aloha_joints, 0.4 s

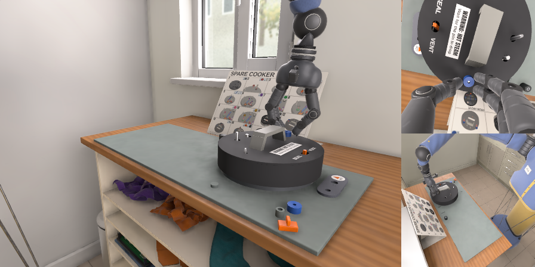R joints 107 30 -118 83 -71 22 23, 881 -213 109, -5 9 -99, -49 87 10, 23, tips 0 -23 177, 15 22 178, -15 22 178. Torso joints 716. Base. Camera 362 -701 278, 43 86 -27, 89 -45 -1
[1.874, 0.527, -2.061, 1.443, -1.235, 0.389, 0.398, 0.15, 0.000, -0.023, 0.177, 0.015, 0.022, 0.178, -0.015, 0.022, 0.178, 0.716, 0.000, 0.000, 0.000]

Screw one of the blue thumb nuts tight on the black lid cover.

[1.931, 0.418, -2.221, 1.353, -1.211, 0.567, -0.369, 0.15, 0.000, -0.023, 0.177, 0.015, 0.021, 0.178, -0.015, 0.022, 0.178, 0.716, 0.000, 0.000, 0.000]
